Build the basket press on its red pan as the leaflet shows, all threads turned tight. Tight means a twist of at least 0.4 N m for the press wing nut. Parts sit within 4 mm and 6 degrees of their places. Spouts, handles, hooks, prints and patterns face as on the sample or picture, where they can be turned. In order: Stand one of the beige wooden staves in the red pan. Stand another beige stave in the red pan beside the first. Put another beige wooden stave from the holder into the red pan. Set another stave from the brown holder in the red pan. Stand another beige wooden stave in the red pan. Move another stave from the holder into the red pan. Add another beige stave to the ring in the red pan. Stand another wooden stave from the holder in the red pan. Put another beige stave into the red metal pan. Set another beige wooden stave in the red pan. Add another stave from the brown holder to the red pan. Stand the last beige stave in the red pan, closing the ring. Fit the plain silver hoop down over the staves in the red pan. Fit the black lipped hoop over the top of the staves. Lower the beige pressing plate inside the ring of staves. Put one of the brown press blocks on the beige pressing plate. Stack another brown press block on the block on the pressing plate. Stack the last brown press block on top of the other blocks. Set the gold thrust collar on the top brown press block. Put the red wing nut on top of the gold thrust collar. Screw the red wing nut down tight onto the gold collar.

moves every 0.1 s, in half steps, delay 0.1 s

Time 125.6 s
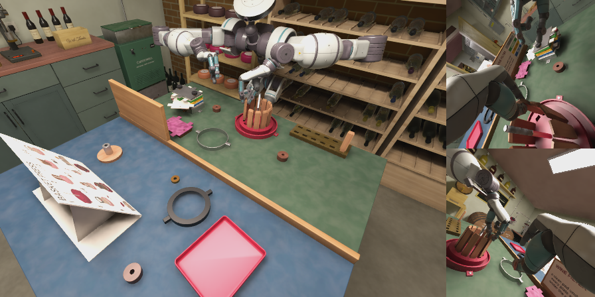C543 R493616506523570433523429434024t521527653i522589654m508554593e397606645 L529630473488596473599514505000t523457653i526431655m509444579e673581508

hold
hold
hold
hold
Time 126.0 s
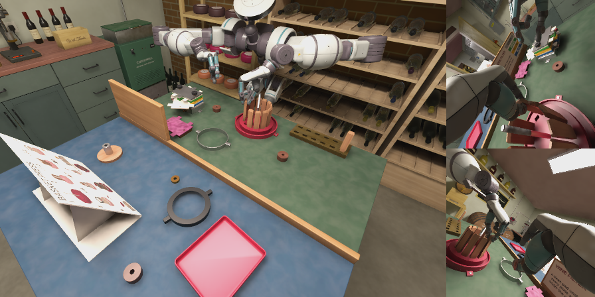C543 R493616506523570433523429434024t521527653i522589654m508554593e397606645 L529631473487596473599514505000t523456652i526431655m509444579e673582508

L500488500
L500464500
L498434500
L500418500e496476504
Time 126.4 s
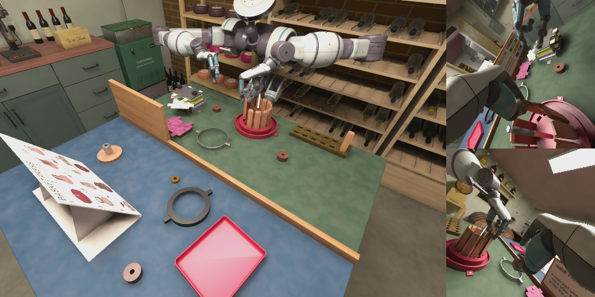C543 R493616506523570433523429434024t521527653i522589654m508554593e397606645 L529624473488596474599514505000t523456653i526431655m509444579e672579509

L500410502e496476504
L500418502
L500430500
L500448500498500500500
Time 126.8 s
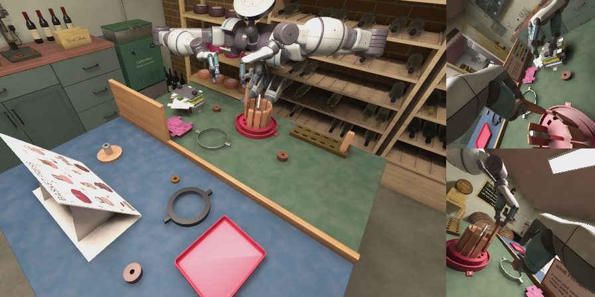C543 R493616506523570433523429434024t521527653i522589654m508554593e397606645 L529607473488596473599514505000t523456653i526431655m509444579e671574510

L500470500
hold
hold
hold
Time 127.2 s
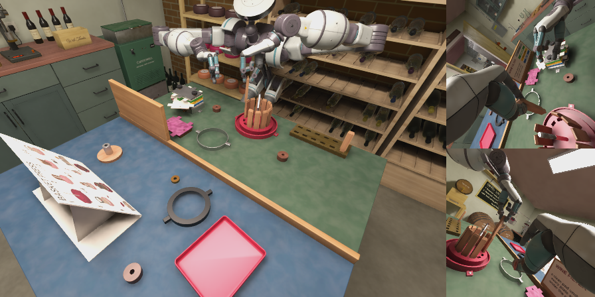C543 R493616506523570433523429434024t521527653i522589654m508554593e397606645 L529604473488595473599514505000t523456653i526431655m509444579e671572510

hold
L500524498502504500500
L500550498502508500500
L502576496
L500586498500504500500
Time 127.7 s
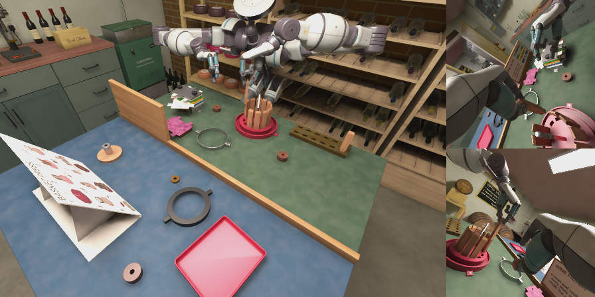C543 R493616506523570433523429434024t521527653i522589654m508554593e397606645 L528610473487596474599514502000t523456653i526431655m509444579e672576509

L500588500
L500578502
L500556500
L500536500
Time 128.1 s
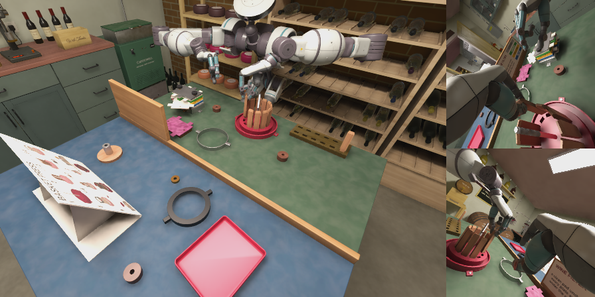C543 R493616506523570433523429434024t521527653i522589654m508554593e397606645 L529627473487596474599514501000t523456653i526431655m509444579e673581508

L500522500
L500518502
L500510500
hold
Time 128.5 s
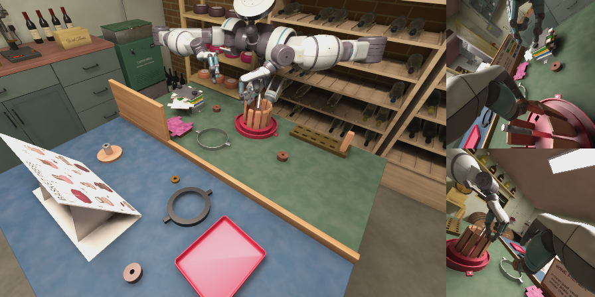C543 R493616506523570433523429434024t521527653i522589654m508554593e397606645 L529632473487596474599514501000t523456653i526431655m509444579e673582508

L500502500
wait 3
L500502500t505475490i503526488
L500508500t506468486i505533483
L500512500t506467486i505534483
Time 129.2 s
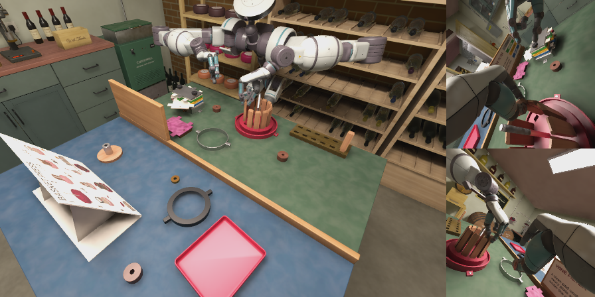C543 R493616506523570433523429434024t521527653i522589654m508554593e397606645 L529632473487596474599514501000t523456652i526431655m509444579e673582508

L500514500
L500514500
L500514500
L500514498
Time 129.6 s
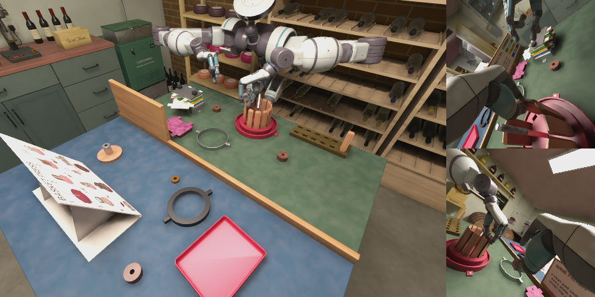C543 R493616506523570433523429434024t521527653i522589654m508554593e397606645 L529635473487596474599514501000t522456652i525432655m509444579e673583508

L500514498
L500512500
L500510500
hold
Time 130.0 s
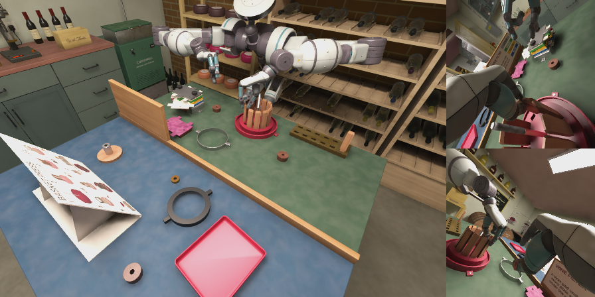C543 R493616506523570433523429434024t521527653i522589654m508554593e397606645 L529636473486596474599514501000t522456652i525432655m509444579e673584508

L500512498
L500514498
L500502498
hold
L498502498
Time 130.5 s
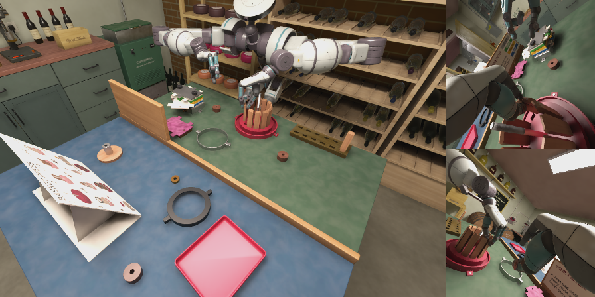C543 R493616506523570433523429434024t521527653i522589654m508554593e397606645 L529636473486596474599514501000t522456652i525431655m509444579e673584508

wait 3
Lt506473489i505528487
L500500500t502489497i501511496
Lt500501500i500499500
hold
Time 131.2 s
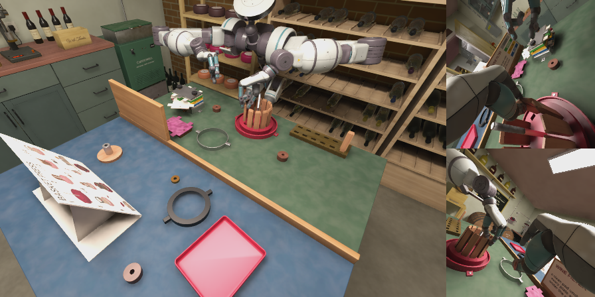C543 R493616506523570433523429434024t521527653i522589654m508554593e397606645 L529636473487596474599514501000t521457653i524430655m509444579e673583508

hold
L500496500t501500500i500500499
L500478500t501502500i500498500
L500454500t501506500i499492500m500500502
L500422500t500507500i499491500m500499505
